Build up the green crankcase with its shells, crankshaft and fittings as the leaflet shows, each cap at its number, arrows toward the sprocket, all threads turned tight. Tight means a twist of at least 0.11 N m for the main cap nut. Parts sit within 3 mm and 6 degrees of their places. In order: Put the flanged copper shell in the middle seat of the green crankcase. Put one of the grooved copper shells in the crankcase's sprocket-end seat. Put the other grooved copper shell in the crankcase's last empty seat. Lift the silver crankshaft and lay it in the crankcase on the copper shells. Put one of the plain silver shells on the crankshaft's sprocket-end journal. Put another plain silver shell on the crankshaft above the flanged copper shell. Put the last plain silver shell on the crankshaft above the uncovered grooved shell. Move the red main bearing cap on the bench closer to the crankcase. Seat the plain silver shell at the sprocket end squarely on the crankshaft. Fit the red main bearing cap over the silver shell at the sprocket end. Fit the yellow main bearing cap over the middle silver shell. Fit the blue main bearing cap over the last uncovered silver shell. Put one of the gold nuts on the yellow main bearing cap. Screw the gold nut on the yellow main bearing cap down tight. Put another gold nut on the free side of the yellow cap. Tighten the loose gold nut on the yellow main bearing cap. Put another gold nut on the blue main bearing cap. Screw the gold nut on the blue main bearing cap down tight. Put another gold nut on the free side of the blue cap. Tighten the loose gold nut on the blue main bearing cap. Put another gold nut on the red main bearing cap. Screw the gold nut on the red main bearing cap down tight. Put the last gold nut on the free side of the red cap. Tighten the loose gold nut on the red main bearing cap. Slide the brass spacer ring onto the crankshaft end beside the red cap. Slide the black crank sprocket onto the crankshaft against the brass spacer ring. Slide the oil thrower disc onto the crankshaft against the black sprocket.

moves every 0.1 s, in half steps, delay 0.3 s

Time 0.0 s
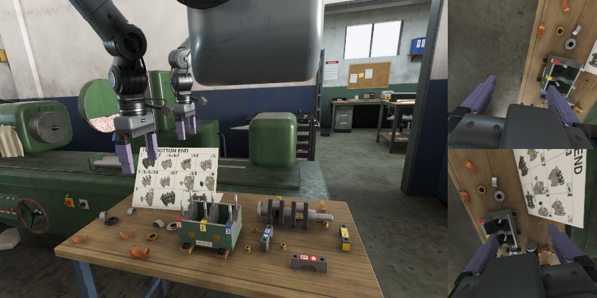C516 R458548483500600500529500596094e507425500 L441546393499600500529500596094e421422345

hold
R500486500
R500466500
R500456500498498502500
R499456496495496505500
R493472491490492513500
R489496489483486520500
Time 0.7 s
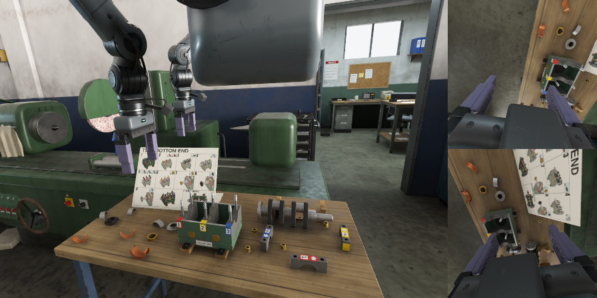C516 R458543483500600500529500596094e509423500 L441546393499600500529500596094e421422345

R484514482480482528500
R477522477479480536500
R471520472481480540500e573566516
R466516469484482542500e556550507
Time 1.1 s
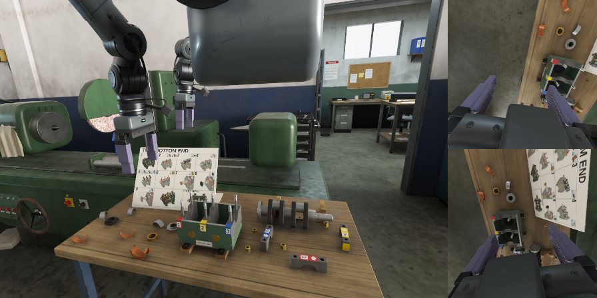C516 R455540480485598488518515597094e525428504 L441546393499600500529500596094e421422345

R462510469488484543500
R460504467490486543500
R458498468494490546500
R456494470496492546500
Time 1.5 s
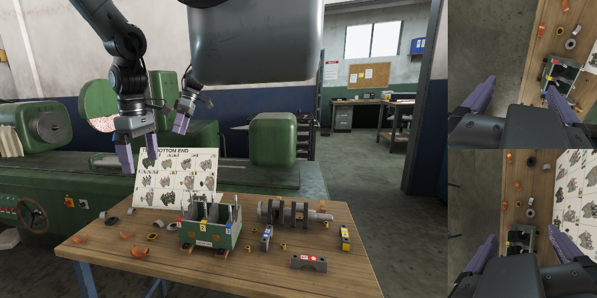C516 R448543474459587472497529596094e538440506 L441546393499600500529500596094e421422345

R453488472498494546500
R449484473502498547500
R449478473504500547500
R451472473504502545500
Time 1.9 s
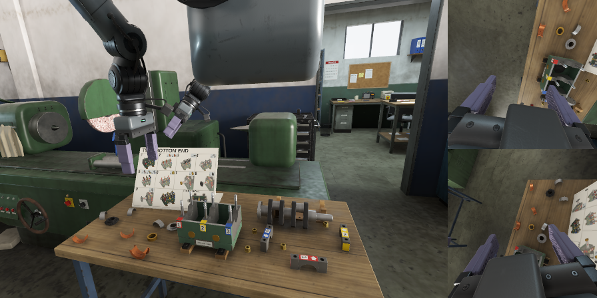C516 R439542467437570466481529594094e541445506 L441546393499600500529500596094e421422345

R451468475506506545500
R451466475506508543500
R453462476507510541500
R454458480509514539500
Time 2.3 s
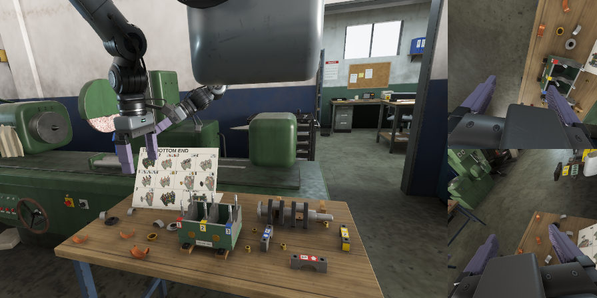C516 R428537462417545468473518595094e542458507 L441546393499600500529500596094e421422345

R456454482509516538500
R458452482510518534500
R460450485510520532500
R464450485508520529500
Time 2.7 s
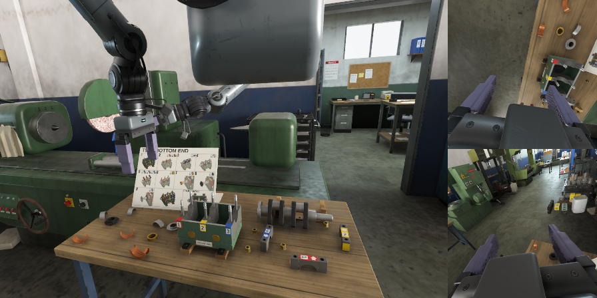C516 R418528457404519478478504597094e544478504 L441546393499600500529500596094e421422345

R465450487507522525500
R469450488507522523500
R473450488505522521500
R475452491504524517500
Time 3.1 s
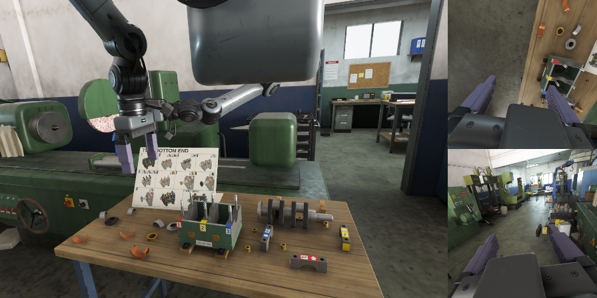C516 R409517453400497493493493600094e542498497 L441546393499600500529500596094e421422345

R479458493504520513500
R487470494503514510500
R494482497501508506500
hold
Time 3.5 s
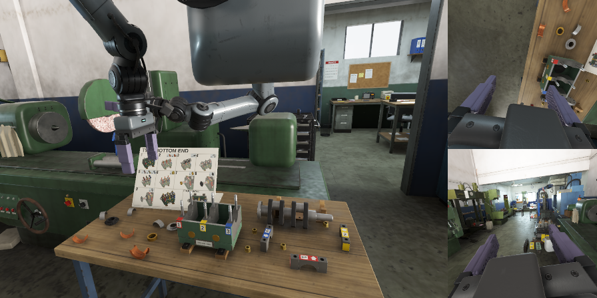C516 R402505451402482511514489598094e534518483 L441546393499600500529501596094e421422345

hold
R500500500
B500500498
B500500493
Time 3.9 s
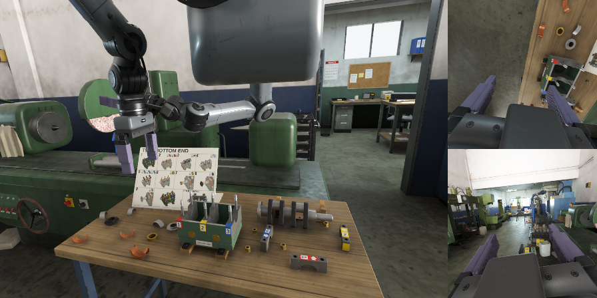C516 R402503451403479515517489598094e532521480 L441546393499600500529500596094e421422345

B500500487
B500500480
B500500473
B499500467
B499500461
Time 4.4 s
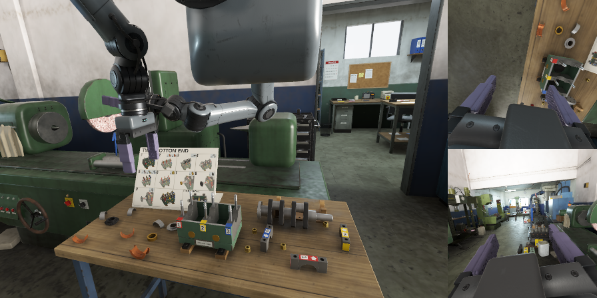C516 R403503453404479517519489597094e535521480 L441546395499600500531500595094e420422347

B499500455
B500500450
B500500444
B499500439
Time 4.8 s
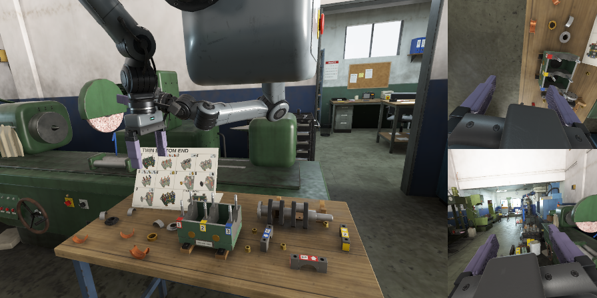C516 R415503465406479528530489595094e551521476 L446546403499600500542500591094e420422360

B499500435
B499500432
B499500428
B499500424
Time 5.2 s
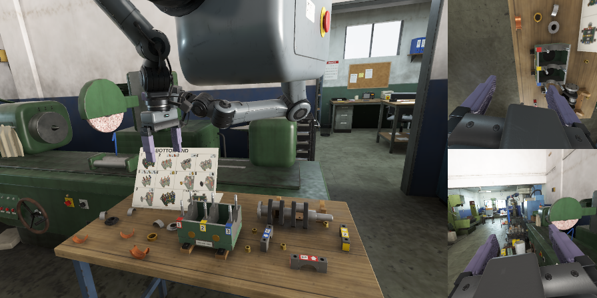C516 R435503481413479544547489588094e571521467 L455546415499600500558500582094e421422377

B499500422
B499500420
B499500419
B499500418
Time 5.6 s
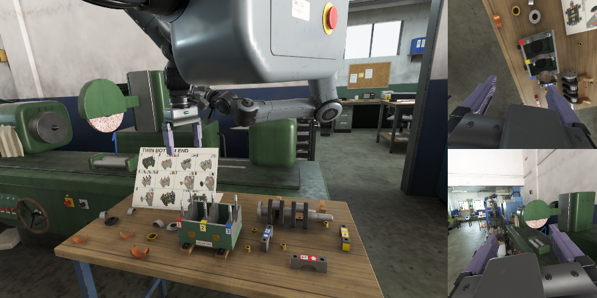C516 R461503494423479560563489577094e589521456 L466546425499600500573500569094e425422393

B499499418
B500499417
B499500418
B499500419
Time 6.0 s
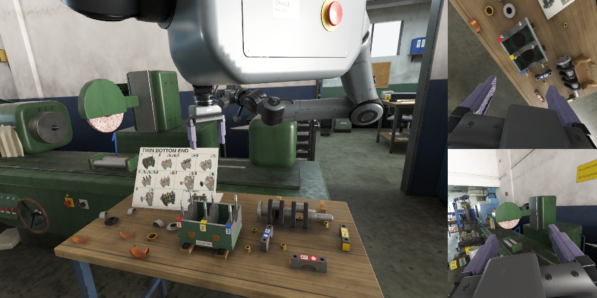C516 R496503504440479577580489559094e610521435 L484546435499600500587500549094e436422414

B499500421
B499500424
B499500427
B499500430
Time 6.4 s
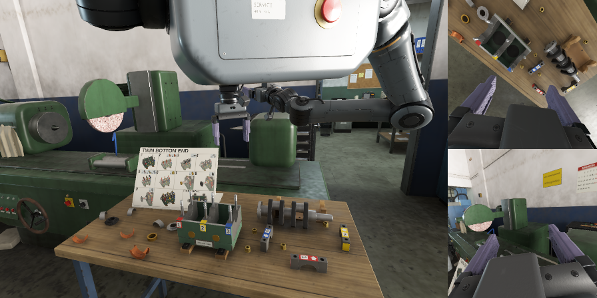C516 R533503504462479590592489537094e626521408 L504546441499600500597501525094e453422432

B499500433
B499500437
B500500442
B500500448
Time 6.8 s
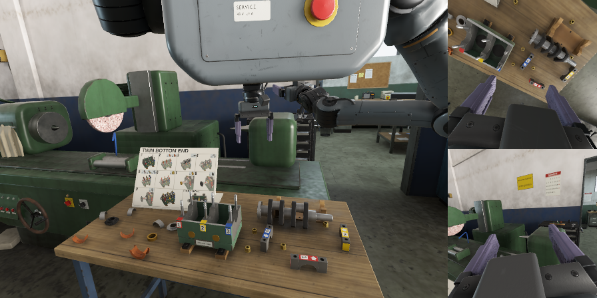C516 R565503496483479596598489514094e634521381 L523546441499600500600500502094e471422445

B499500453
B499500458
B500500464
B500500471
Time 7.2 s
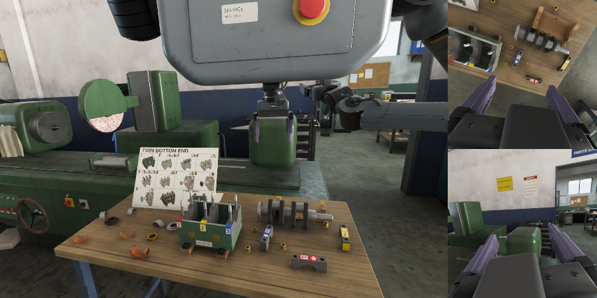C516 R589503485501479598599489496094e636521360 L537546438500600501599501484094e487422451

B500500477
B500500483
B500500490
hold
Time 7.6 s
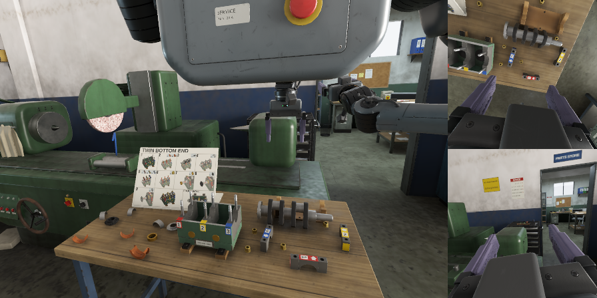C516 R602503476512479597598489485094e635521346 L546546435500600501596500473094e497422454

hold
hold
hold
L484508498500484500460
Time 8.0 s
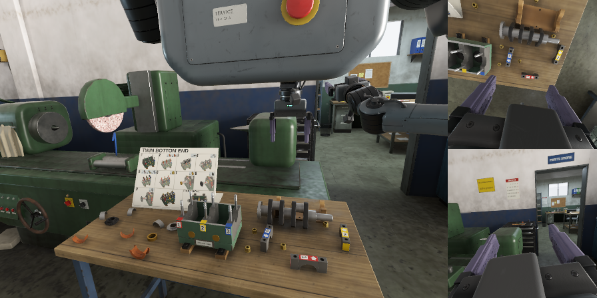C516 R606503473516479596598489482094e634521342 L549546434500600501595500469094e500422455

L466520496500464500460
L446530493500446500460
L433538491500432500500
L426540492500424500465
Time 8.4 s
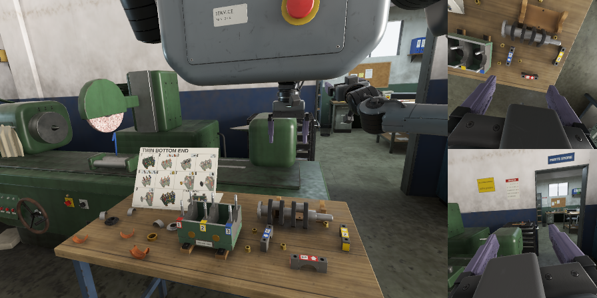C516 R606503473516479596598489482094e634521342 L545548434500600501598500483094e498424457

L424542492500422500500
L425542490500422500500
L425542490500422500500e439570536
L425542490500422500500e416592539
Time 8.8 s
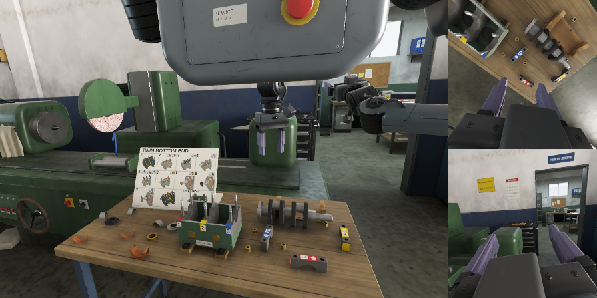C516 R606503473516479597598489482094e634521342 L531555432500600500595500531054e492430463

L423542490500422502500e399604533
L425540490500424502500e394602521
L426542492502424500500e390598506
L424542492502422500500e382594491
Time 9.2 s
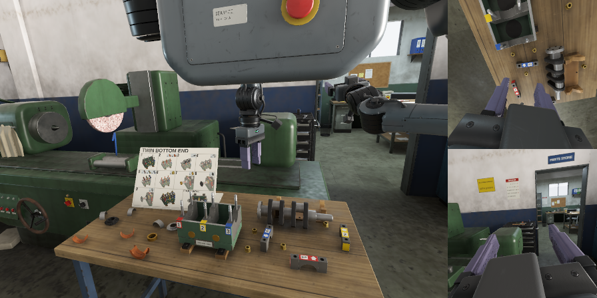C516 R606503473516479597598489482094e634521342 L514565430500600500561500579048e477446471

L423542490500422500500e380580476
L425542490500422500500e383564467
L425542490500424500500e387554453
L425542490500424500500e390538447
